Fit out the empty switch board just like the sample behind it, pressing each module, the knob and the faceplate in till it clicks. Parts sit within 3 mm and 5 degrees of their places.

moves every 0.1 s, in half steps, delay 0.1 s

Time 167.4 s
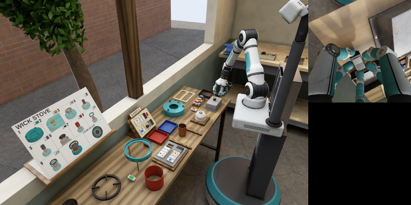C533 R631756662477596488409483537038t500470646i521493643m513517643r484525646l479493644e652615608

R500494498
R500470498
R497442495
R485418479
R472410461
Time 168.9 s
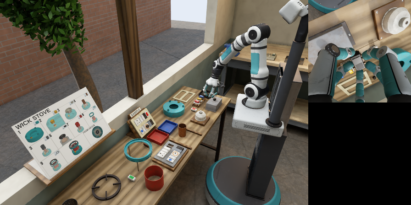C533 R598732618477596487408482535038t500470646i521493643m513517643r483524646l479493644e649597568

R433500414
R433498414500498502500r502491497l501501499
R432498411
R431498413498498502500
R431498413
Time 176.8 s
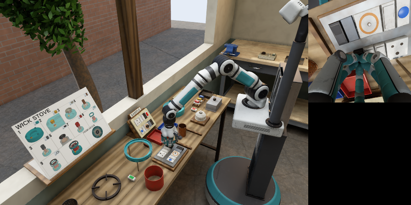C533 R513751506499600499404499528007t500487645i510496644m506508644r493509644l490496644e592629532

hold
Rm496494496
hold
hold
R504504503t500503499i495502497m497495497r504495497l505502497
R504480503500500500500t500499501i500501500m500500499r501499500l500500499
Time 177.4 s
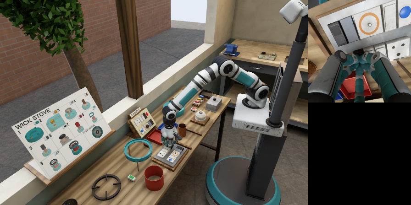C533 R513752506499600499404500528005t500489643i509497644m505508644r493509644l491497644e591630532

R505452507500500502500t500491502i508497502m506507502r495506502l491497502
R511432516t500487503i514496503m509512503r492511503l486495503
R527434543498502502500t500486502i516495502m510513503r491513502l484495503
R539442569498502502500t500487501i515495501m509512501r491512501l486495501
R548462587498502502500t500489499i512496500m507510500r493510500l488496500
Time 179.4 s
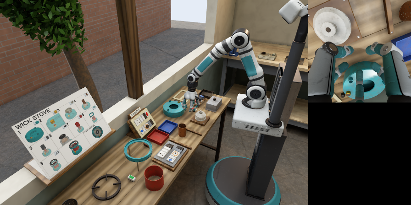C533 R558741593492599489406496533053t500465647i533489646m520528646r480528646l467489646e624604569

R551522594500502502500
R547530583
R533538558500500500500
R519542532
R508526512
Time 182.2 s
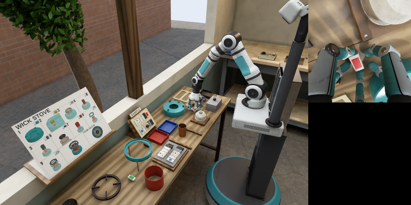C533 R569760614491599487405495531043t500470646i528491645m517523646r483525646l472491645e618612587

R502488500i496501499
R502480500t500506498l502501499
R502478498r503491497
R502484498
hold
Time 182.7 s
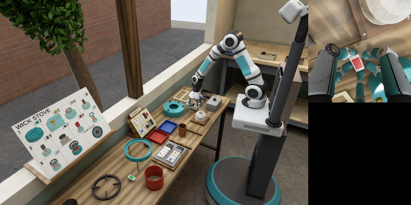C533 R569756614490599487405495532038t500471646i522493644m513517643r484525646l477493644e620611585

hold
hold
R502472500
R499442496r502490497
R491420480
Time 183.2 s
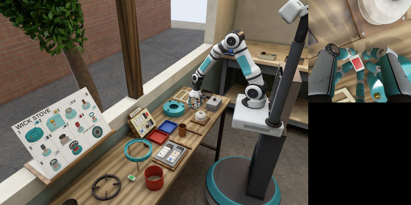C533 R569752614490599487405495531037t500471646i521493643m513517643r484525646l477493644e621609584

R482412462
R471424442498500500500
R462446423
R454468411
R453482407
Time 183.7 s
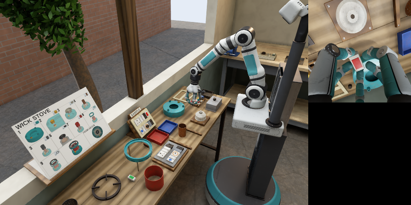C533 R562733599491599487405495532038t500471646i521493643m513517643r483524646l477493644e631601570

R451492407
R451498407498500502500
R451500407
R453498407
R451498407498498502500
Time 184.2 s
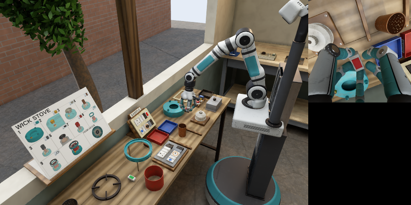C533 R548732573491599487405495532038t500471646i521493643m513517643r483524646l477493644e627601562

R453500407
R453498407498500502500
R451498407
R451498407r502490497l502500500
R453498407
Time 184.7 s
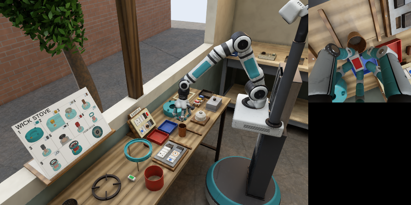C533 R534732546490599486405495531038t500471646i521493643m513517643r483524646l477493644e619604555

R453500407
R453504407498500502500
R452512409
R456524413
R464544427
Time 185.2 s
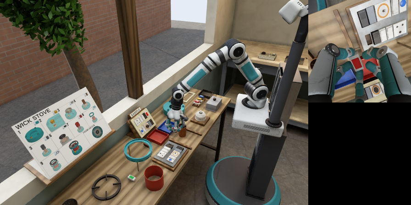C533 R520734520490599486405495531038t500470646i521493643m513517643r482524647l477492644e609611545

R473560443
R485562469
R495550491
R502528500
hold
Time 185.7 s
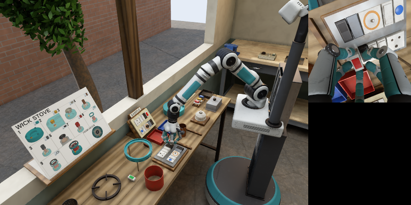C533 R515749509490598486405495531038t500470646i521493643m513517643r482524647l477492644e597621538

Rr503490496l502502499
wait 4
R504496503
hold
hold
hold
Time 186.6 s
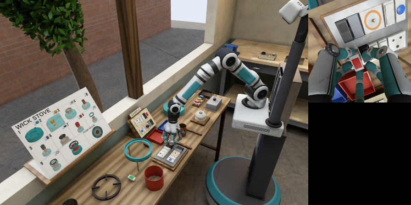C533 R515749509490598485405495531038t500470646i521493643m513517643r483524646l477492644e597621538

R500502500500496502500
R500506498500494502500
R500508498
R502506500
R502504500
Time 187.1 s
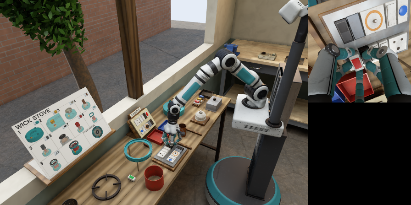C533 R515751509490598485404494529038t500470646i521493643m513517643r483524646l477492644e596622538

R502502500
R502502500l503501498
R502504500
hold
hold
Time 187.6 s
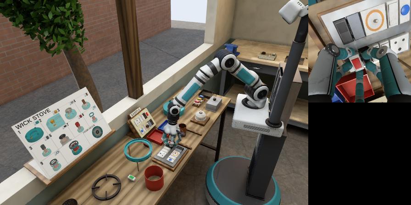C533 R515752509490598485404494529038t500470646i521493643m513517643r483524646l477492644e595623538

hold
Rt500503499r501495499l501501500
Rt500501500r500499500l501500500
Rt500499500i501500500m500501500r500501500l499500500
Rm501501500r499500500
Rt500499500i502499500m501502500r499500500l499500500
Rt500499500i502499500m501502500r499501500l498499500
Rt500498500i502499500m501502500r499501500l498499500
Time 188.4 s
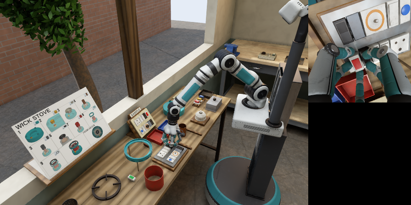C533 R515752509490598485404494529040t500469646i522493644m513518643r482525647l476492644e595623538

Rm501501500r499501499
Ri502499501m502502501
Ri505499502m503504502r499501500l497499501
R504490503i506498502m504506503l496499502
R504480503i506498502l496499502
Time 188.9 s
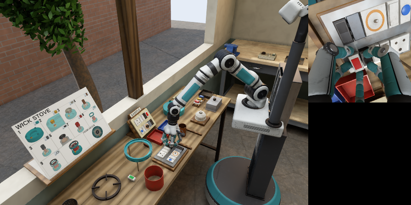C533 R515753509490598485404494529044t500467647i525492644m515520643r481526646l474491644e595623538

R504474501503500496500t500503500i500500502m500500502r501498501l499500502
R504474503507500493500t500507500i495502501m497496501r503495500l504502501
R504482503512500492500t500510500i490503500m495493500r505492500l508503500
R505492505513500492500t500511500i489504500m494491500r507491500l510503500
R507498505514500490500t500511500i489504500m493491500r507491500l511503500
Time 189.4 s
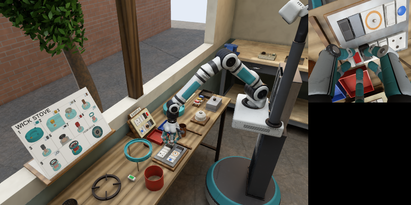C533 R515748509493599489404496529042t500472647i527491647m516523647r482524647l472491647e597622537

R507498505514500490500t500505500i495502500m497496500l505501500
R504496503509500493500t500505500i495502500m497496500r503495500l505502500
R504498503505500497500t500502499i496501498m498497498r502497498l503501498
Rt500505497i492503496m495493496r504494496l508503496
Rt500501500i499500500m499499500r501498500l502501500
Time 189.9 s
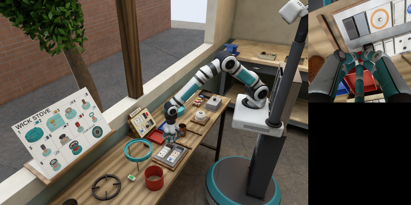C533 R516747511500600500404500528017t500484647i515495647m509513646r490514647l484495647e595624535

Rt500501499i498501499m499499499r502498499l502501499
Rt500504499i495502498m497496498r503496498l504501498
R502502500t500499501i502499501m501501501r500501501l499500501
R502510500500500502500t500499500i499500500m500500501r501500500l500500501
R504514501t500498502i503499502m502502502r499502502l498499502
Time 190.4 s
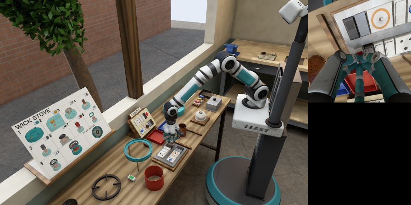C533 R516748511500600500404500528010t500486646i512496645m507511645r492511645l487496645e595625535

R504512501t500499501
R504516501i503499501
R502522502i503499501r498502501
R504526503m502502501
R504532501i504499502m502503502r498503502
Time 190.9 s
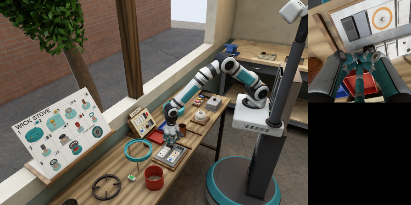C533 R516751511499600500404499528011t500485647i512496645m508511646r492510645l486495646e594626534

R504530501
Ri505499503m503503503r498504503
Rm503504503
Ri506499503r497504503
Rm504505503r497505503
R504516501t500497500i510498503m506507503r495508503l497499500
R504492501500500500500t500497501i511498504m506508504r495509504
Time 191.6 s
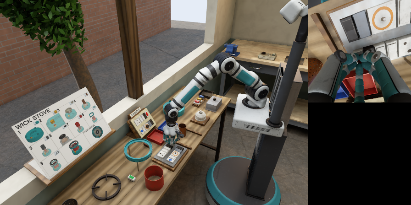C533 R516751511499600500404499528011t500485646i512495645m507510645r492510645l486495646e593627534

R503466507t500494501i513497504m508510504r494510504l496499500
R503446517500502502500t500494501i510497502m507508502r494508502l494498501
R509442542498506502500t500494500i503499499m503503499r497503499l494498501
R514452573498510500500i500500498m500500498r499500498l495499500
R516466596500512500500i498500498
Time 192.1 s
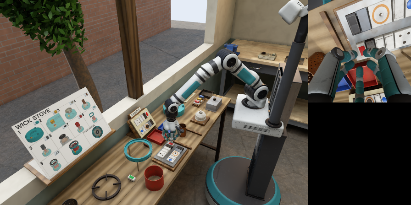C533 R516743515498600499405499530032t500478647i525493648m515520648r485520648l480493647e598621537

R517482604502512500500
R518492609500514500500
R518496609500516498500
R516496608502516498500
R516498608502516500500
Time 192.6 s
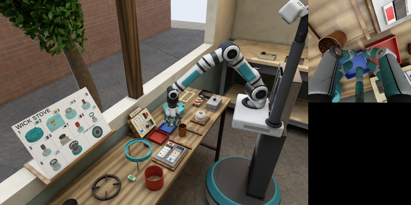C533 R520738543499600499409499542032t500476647i523493646m514519647r486519647l477493646e603615550

R518498609500516500500
R518498609500516500500
R518498609502518500500
R518498609502518500500
R518498609500518500500
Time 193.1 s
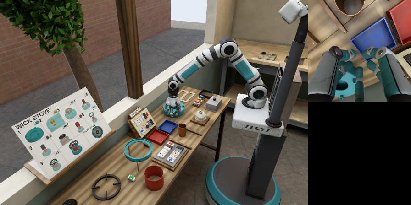C533 R524738573499600499417499556032t500476647i523493646m514519647r486519647l477493646e605613562

R518498609500518498500
R516498608500518498500
R516500608502518500500
R518500609502516500500
R518498609500516500500
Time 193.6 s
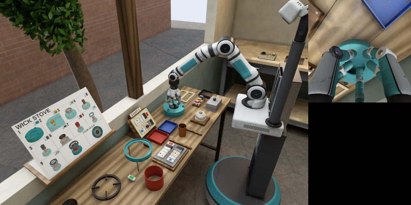C533 R528738603499600499428500570032t500476647i523493646m514519647r486519647l477493646e606615574

R518498609500516500500
R516500608502516500500
R519504607502514500500
R519510607502514500500
R516524600500514500500
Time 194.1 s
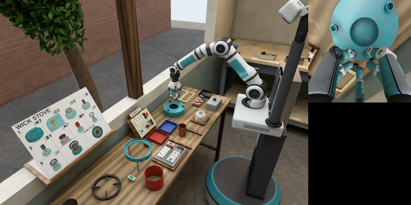C533 R532738630499600499438500579032t500476647i523493646m514519647r486519647l477493646e605621587

R514544587500512500500
R512554563502508500500
R507554534502506500500
R504538511
R502516500
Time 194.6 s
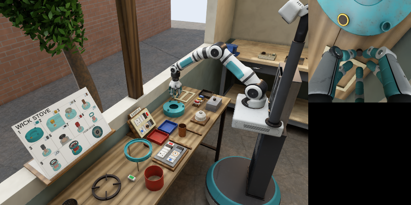C533 R535750654500600499447501585032t500476647i523493646m514519647r486519647l477493646e602633599

hold
hold
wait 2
R500500498
hold
hold
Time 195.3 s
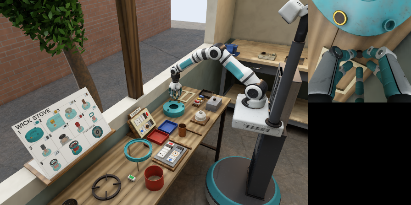C533 R535752654499600499448500585032t500476647i523493646m514519647r486519647l477493646e601634600

hold
R503516505
R505534509500502498500
R503538507
R502528502
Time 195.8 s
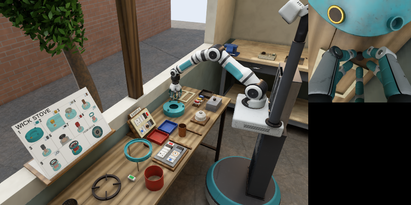C533 R535756655500600499448501586032t500476647i523493646m514519647r486519647l477493646e600637601

R502520498
R502514498
hold
hold
R502498500
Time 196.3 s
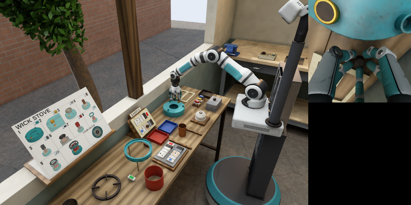C533 R535762655500600500448501586032t500476647i523493646m514519647r486519647l477493646e599640602

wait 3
Rt500504500i497501500m497497500r502497500l503501500
Rt500506500i496501500m497496500r503496500l504501500
Rt500506500i496501500m497496500r503496500l504501500
Rt500505500i496501500m497496500r503496500l505501500
Rt500501500m499498500r502498500l503501500
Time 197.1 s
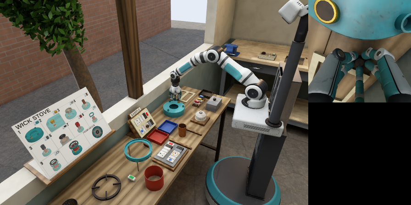C533 R535762655500600500448501586022t500482647i519494646m512516647r488516647l481494647e599640602

Rt500505498i495502498m496495497r504495497l505502498
Rt500508495i490503494m493490493r507491493l510503494
Rt500512494i487504492m490487491r509488491l514504492
R502496498m491488492
R502492498i489504494r508489493l512504493
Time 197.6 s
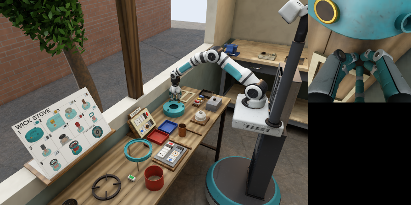C533 R535762655500600500448501586016t500484646i515495645m510513646r490513645l485494645e599640602

R500484498t500510494l511505493
R500478500
R502480500
R502488500
hold
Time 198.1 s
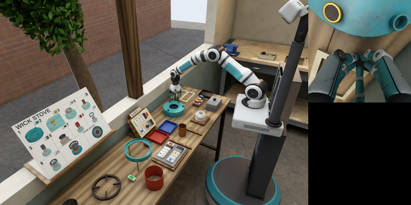C533 R535758655500600500448500586016t500485646i515495645m510513646r490514646l485495645e600638602

hold
hold
R502472498
R501444492
R498424473
R496422449
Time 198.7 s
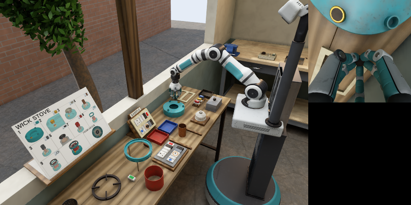C533 R535752654500600500448500586016t500485646i515495645m510513646r490514646l485495645e601634600

R495436424
R493458408
R493476399m491488492r507488493l511504494
R491488397
R491496395
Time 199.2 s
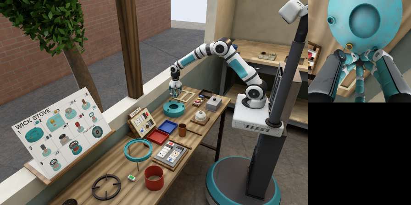C533 R533738633500600500448500586016t500485646i515495645m510513646r490514646l485495645e606621587

R493498395
R493498395
R493498395
R493498395500502500500
R491498397
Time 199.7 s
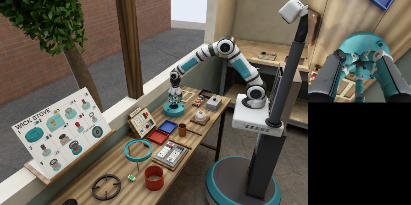C533 R531738604500600500448500586017t500485646i515495645m510513646r490513646l484495645e607614574

R491498397
R493498397498500502500
R493498395
R493498395
R493498397
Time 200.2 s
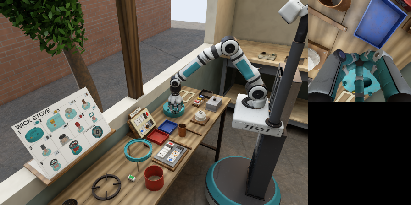C533 R528738575500600500449500586017t500485646i515495645m510513646r490513646l484495645e607612562

R493498397
R493498397
R491498397
R491498397498502500500
R493498397
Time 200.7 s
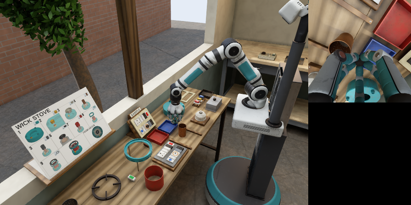C533 R526738549500600500449499586017t500485646i515495645m510513646r490513646l484495645e606612550

R493498397
R493498397
R493498395
R493498395
R493500397
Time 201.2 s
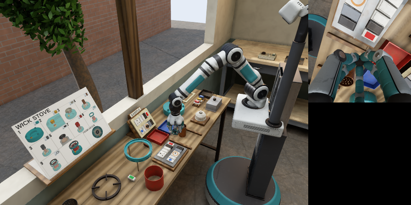C533 R524738520500600500450500587017t500485646i515495645m510513646r490513646l484495645e603616539

R493506399
R493514408
R495522422
R498532451
R501534480
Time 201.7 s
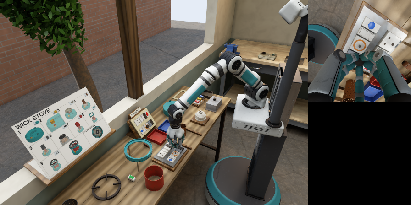C533 R521741490500600500450500587017t500485646i515495645m510513646r490513646l484495645e599623526

R501522494
R502506500
Ri490504495m491488491l510505494
hold
hold
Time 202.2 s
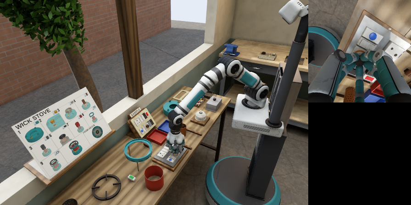C533 R521747487500600500450500587016t500485646i515495645m510513646r490513646l484495645e597626524

hold
hold
R504496503
hold
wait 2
R502500502
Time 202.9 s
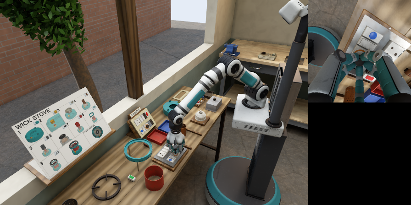C533 R521746488500600500450500587016t500485646i515495645m510513646r490513646l484495645e597626525

R502502502500502500500
R502504502
R502504502
R502504502
R502504500
